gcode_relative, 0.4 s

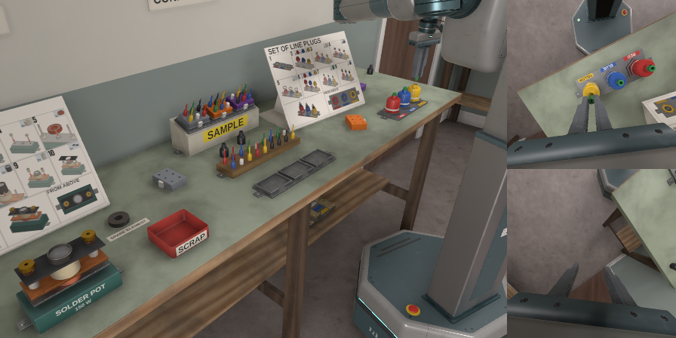R 591 -601 198, 0 0 -100, 48 88 0, 62. L 414 -162 120, 0 0 -100, 0 100 0, 14. Base. Camera -701 1177 651, 75 -41 -52, -47 -88 0

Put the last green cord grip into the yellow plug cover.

T2 G91 G1 X-0.1 Y-0.1 Z-17.7 A0.0 B0.0 C0.0 S9.7
